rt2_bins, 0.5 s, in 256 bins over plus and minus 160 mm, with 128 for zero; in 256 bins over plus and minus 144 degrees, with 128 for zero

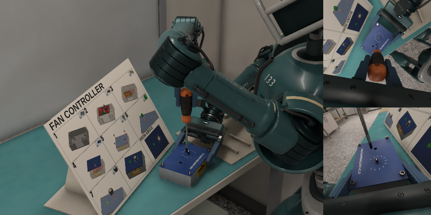R 333 -33 880, 22 89 -39, 97 -24 0, 100. L 342 1 1076, -1 1 -100, -99 -16 1, 33. Base. Camera 42 1240 1783, 25 -83 -49, -96 -28 -2

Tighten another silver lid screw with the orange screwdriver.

0 128 128 128 128 128 128 46 143 90 128 128 127 184 255 128 128 128
